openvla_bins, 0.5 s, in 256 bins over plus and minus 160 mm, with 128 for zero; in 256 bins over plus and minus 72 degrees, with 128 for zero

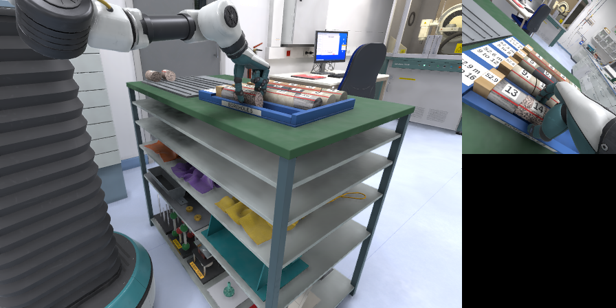R 55 -171 716, 6 88 47, 76 -34 55, 52, tips 15 13 124, 24 81 125, 6 80 125, -10 42 56, -22 41 51. Base. Camera 1060, 1 -91 -41

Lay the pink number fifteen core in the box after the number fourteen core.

125 81 137 127 143 136 136 128 129 128 128 128 128 128 127 128 128 127 134 128 127 131 128 128 128
